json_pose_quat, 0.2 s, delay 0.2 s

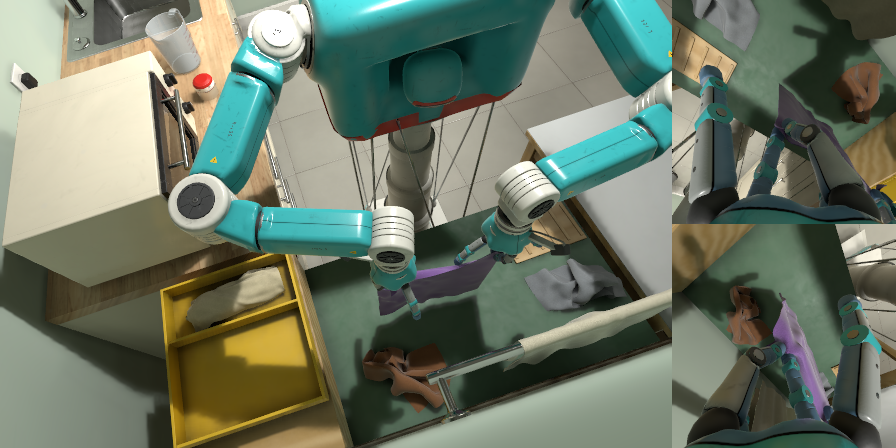R 419 -188 1017, 0 1 -100, -26 96 1, 0, tips 0 -7 125, 76 0 122, 0 4 127, -75 0 122. L 420 22 1014, 3 -1 -100, 100 -8 3, 0, tips 0 6 126, 82 0 119, 0 -7 128, -76 0 122. Base. Camera 670 -264 1773, -48 0 -88, 25 96 -14
{"right": {"position": [0.419, -0.188, 1.017], "rotation": [0.001, 0.133, -0.991, -0.005], "gripper": 0.000, "thumb": [0.000, -0.007, 0.125], "index": [0.076, 0.000, 0.122], "middle": [0.000, 0.004, 0.127], "ring": [-0.075, 0.000, 0.122]}, "left": {"position": [0.420, 0.022, 1.014], "rotation": [0.014, 0.734, 0.679, 0.010], "gripper": 0.000, "thumb": [0.000, 0.006, 0.126], "index": [0.082, 0.000, 0.119], "middle": [0.000, -0.007, 0.128], "ring": [-0.076, 0.000, 0.122]}, "base": [0.000, 0.000, 0.000]}

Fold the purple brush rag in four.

{"right": {"position": [0.419, -0.190, 1.016], "rotation": [0.002, 0.134, -0.991, -0.004], "thumb": [0.000, 0.015, 0.112], "index": [0.075, 0.000, 0.122], "middle": [0.000, -0.027, 0.107]}, "left": {"position": [0.420, 0.023, 1.013], "rotation": [0.013, 0.733, 0.680, 0.012], "thumb": [0.000, -0.018, 0.110], "index": [0.085, 0.000, 0.117], "middle": [0.000, 0.030, 0.103]}}
